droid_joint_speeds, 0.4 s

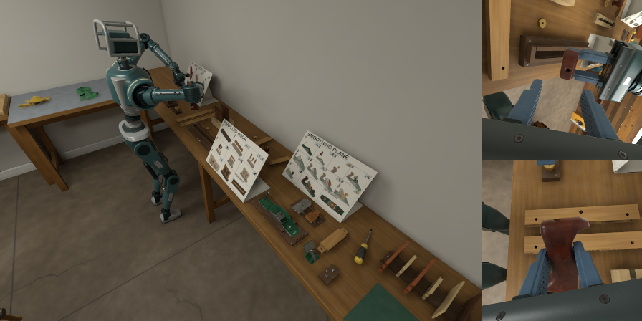R joints 108 54 -117 120 -63 44 129, 388 -99 1047, -1 60 -80, 98 14 10, 31. L joints 125 35 -131 121 -22 20 27, 375 -8 1105, -1 -76 -65, -2 -65 76, 50. Torso joints 468. Base. Camera -216 -1583 1826, 43 63 -65, 82 -57 0

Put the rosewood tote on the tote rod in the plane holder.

[-0.03, -0.03, 0.00, 0.08, -0.02, -0.15, 0.15, 0.99, -0.01, 0.00, 0.00, 0.00, 0.02, -0.01, 0.02, 0.54, 0.000, 0.000, 0.000, 0.000]
